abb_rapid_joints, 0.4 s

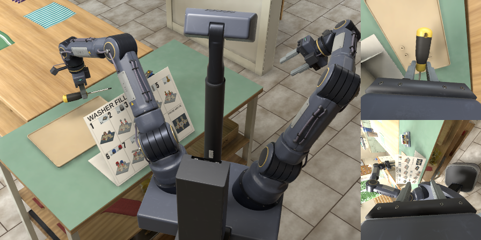R joints -7 4 -13 90 27 90 -7, 392 -179 411, 0 72 -69, -1 -69 -72, 52. L joints 26 36 -45 67 18 73 57, 360 624 161, -2 -8 -100, 84 53 -6, 26. Torso joints 584. Base. Camera -962 -172 1383, 70 20 -68, 26 -97 -2
T_ROB_R: MoveAbsJ [-6.7,3.6,-13.0,89.5,26.9,90.2,-6.6], vmax, fine, tool0;
T_ROB_R: g_MoveTo 51.8;
T_ROB_L: MoveAbsJ [26.1,36.4,-45.4,66.5,17.7,72.5,57.1], vmax, fine, tool0;
T_ROB_L: g_MoveTo 26.3;
Set_torso [584.1];
Set_base [0.0,0.0,0.0];

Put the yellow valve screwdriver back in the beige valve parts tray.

T_ROB_L: MoveAbsJ [35.5,48.8,-45.4,58.0,25.6,66.2,70.2], vmax, fine, tool0;
T_ROB_L: g_MoveTo 0.2;
